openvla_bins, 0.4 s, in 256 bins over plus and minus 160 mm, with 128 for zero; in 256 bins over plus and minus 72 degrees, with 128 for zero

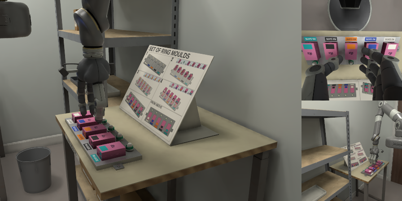R -176 35 888, -2 95 31, -43 -29 86, 52, tips 0 -39 176, 30 36 178, 0 37 178, -30 36 178. Base. Camera 376, 0 -96 -28

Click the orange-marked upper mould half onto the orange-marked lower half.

146 74 122 128 128 128 87 128 128 128 128 128 128 128 128 128 128 128 128 128 128 128
